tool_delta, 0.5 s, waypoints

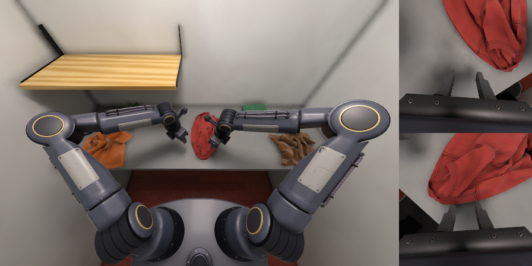R 84 581 383, -10 98 19, 61 -8 79, 37. L -97 580 411, 15 98 15, 77 -2 -64, 41. Base. Head 0 52. Camera 1468, 0 79 61, 100 0 0

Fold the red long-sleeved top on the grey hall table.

R498541503507501517503 L521519505500500511500 B500500500 E501500
